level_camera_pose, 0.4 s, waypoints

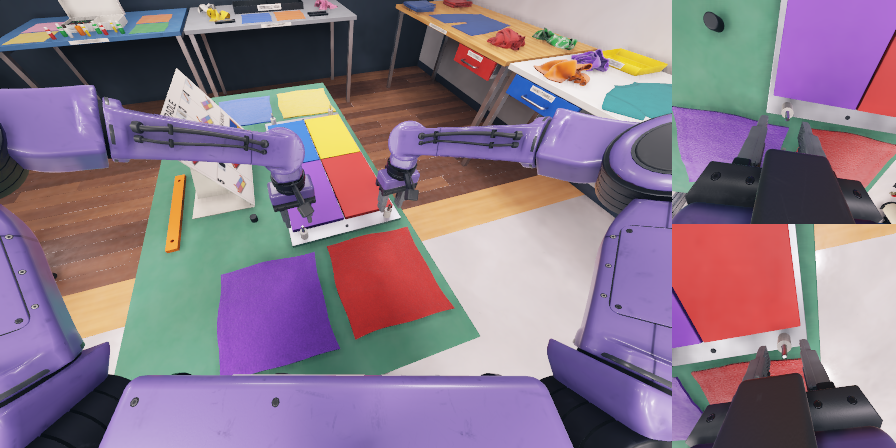R 157 498 428, 0 100 0, 95 0 30, 44. L -98 462 348, 1 100 0, 96 -1 30, 44. Base. Head 0 54. Camera 562, 0 81 58, 100 0 0
R539624357500600500595500530044 L476616337501600500596499530044 B500500500 E500500

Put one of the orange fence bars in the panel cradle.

R539616357 L451611329500600500596500530044
